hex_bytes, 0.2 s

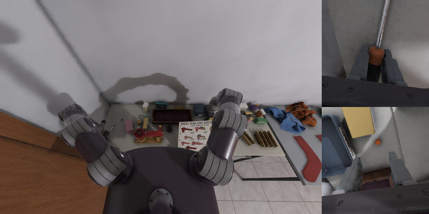R 395 851 466, 0 100 0, -10 0 -99, 50. L -466 934 311, 0 100 1, 97 0 -23, 27. Base. Head 0 56. Camera 1727, 0 83 56, 100 0 0

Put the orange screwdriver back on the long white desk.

8008008008008008007887FF80688F800800800D45800800800800800
